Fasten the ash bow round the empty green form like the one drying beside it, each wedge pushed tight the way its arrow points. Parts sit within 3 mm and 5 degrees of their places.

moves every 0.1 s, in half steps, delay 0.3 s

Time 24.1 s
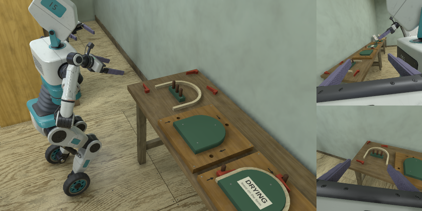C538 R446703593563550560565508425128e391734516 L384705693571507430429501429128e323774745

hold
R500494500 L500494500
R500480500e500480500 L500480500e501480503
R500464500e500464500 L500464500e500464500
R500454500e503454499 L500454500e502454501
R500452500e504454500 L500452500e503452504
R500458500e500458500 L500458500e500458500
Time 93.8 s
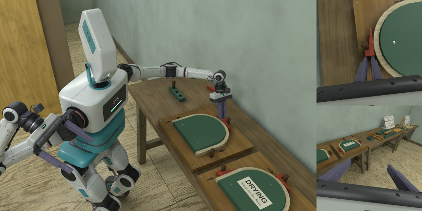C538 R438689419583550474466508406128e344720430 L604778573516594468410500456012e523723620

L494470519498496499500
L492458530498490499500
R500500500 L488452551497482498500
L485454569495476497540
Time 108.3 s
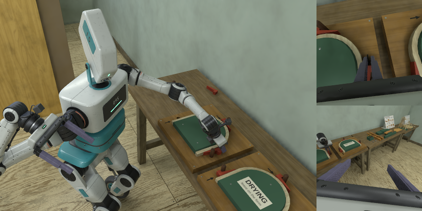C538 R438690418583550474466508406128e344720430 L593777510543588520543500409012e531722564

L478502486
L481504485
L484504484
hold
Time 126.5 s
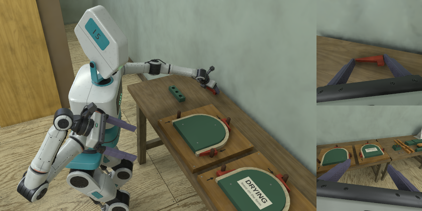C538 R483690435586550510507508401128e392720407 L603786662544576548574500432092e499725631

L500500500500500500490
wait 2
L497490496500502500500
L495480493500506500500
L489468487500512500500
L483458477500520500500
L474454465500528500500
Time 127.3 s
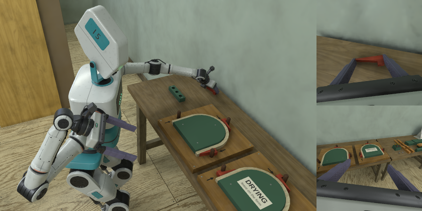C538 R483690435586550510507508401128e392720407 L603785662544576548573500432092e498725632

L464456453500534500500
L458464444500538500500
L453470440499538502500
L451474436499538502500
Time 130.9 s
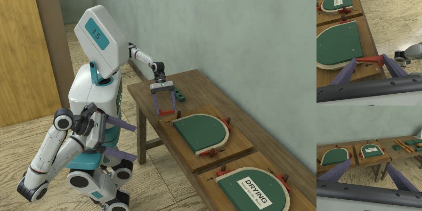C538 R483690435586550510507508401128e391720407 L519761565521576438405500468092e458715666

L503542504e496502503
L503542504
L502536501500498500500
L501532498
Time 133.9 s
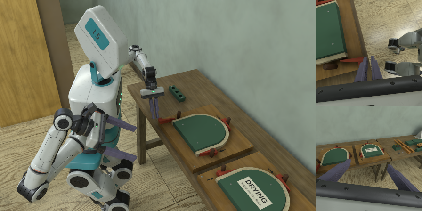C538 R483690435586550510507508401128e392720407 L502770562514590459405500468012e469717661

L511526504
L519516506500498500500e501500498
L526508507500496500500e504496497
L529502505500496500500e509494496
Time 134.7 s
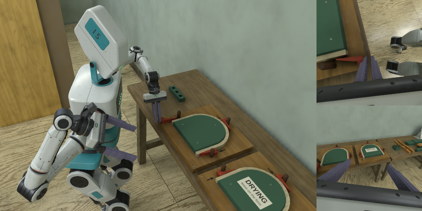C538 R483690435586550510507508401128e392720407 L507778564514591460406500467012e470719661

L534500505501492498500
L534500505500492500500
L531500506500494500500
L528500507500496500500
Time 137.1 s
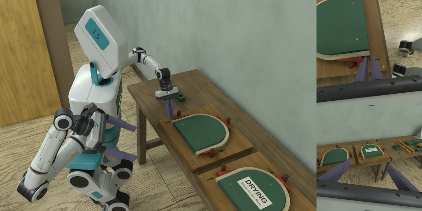C538 R483690435586550510507508401128e392720407 L526772567519590462410500455012e475718658

L528434474491472495540
L533438470492470493522
L535446469494472494500
L534454471494476494500
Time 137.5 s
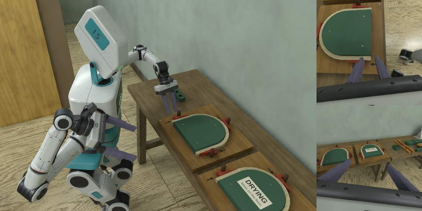C538 R483690435586550510507508401128e392720407 L528758564528588462419500442048e477713657

L528468479496482495500
L518480485497488496500
L510490494
hold
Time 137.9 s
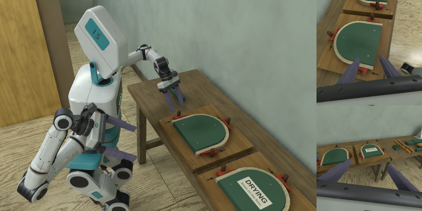C538 R483690435586550510507508401128e392720407 L535746558539585464432500426070e486710650

L500500500
hold
hold
hold
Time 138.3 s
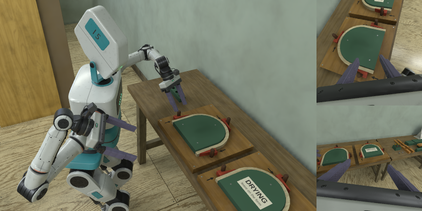C538 R483690435586550510507508401128e392720407 L538743556542584465437500423070e488709648

hold
L499502502
hold
hold
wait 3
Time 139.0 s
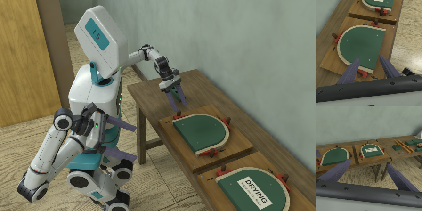C538 R483690435586550510507508401128e392720407 L537744556542584465436500423070e488709648

hold
hold
hold
hold
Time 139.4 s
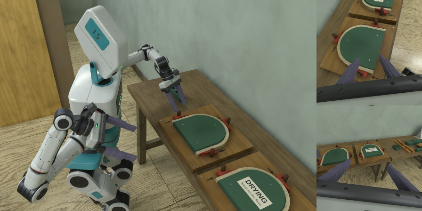C538 R483690435586550510507508401128e392720407 L537744556542584465436500423070e488709648

hold
hold
hold
hold
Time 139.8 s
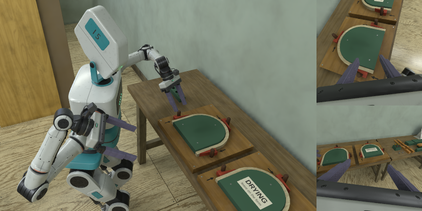C538 R483690435586550510507508401128e392720407 L537744556542584465436500423070e488709648

done
